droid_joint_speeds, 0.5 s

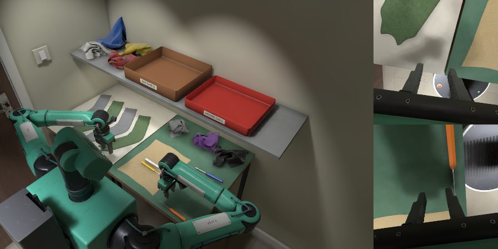R joints 77 32 -81 127 -98 98 4, 413 -75 841, 1 0 -100, -100 0 -1, 35. L joints 82 78 -80 134 -90 92 -124, 401 342 872, 1 0 -100, 1 -100 0, 46. Torso joints 513. Base. Camera -193 -590 1960, 61 44 -66, 60 -80 3

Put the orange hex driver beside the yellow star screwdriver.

[-0.11, 0.29, -0.04, 0.28, -0.09, -0.05, 0.00, 0.68, 0.00, 0.00, 0.00, 0.00, 0.00, 0.00, 0.00, 0.59, 0.000, 0.000, 0.000, 0.000]
